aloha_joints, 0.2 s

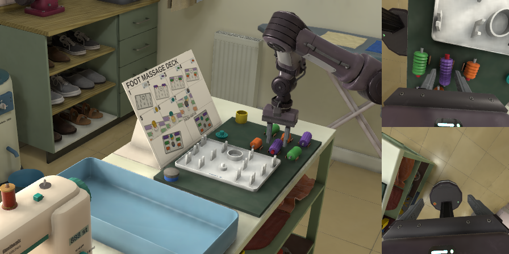R joints 145 4 -134 120 -32 32 -159, 375 -21 136, 0 0 -100, 0 -100 0, 110. L joints -12 118 -13 123 -54 10 97, 340 411 50, -1 0 -100, 48 88 0, 46. Torso joints 747. Base. Camera -1269 884 897, 89 -10 -44, -9 -100 5
[-0.204, 2.054, -0.234, 2.142, -0.945, 0.171, 1.689, 0.42, 2.527, 0.062, -2.339, 2.094, -0.557, 0.551, -2.775, 1.00, 0.747, 0.000, 0.000, 0.000]

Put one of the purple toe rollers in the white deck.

[-0.256, 2.031, -0.214, 2.129, -0.933, 0.138, 1.681, 0.20, 2.528, 0.063, -2.339, 2.096, -0.557, 0.550, -2.775, 1.00, 0.747, 0.000, 0.000, 0.000]
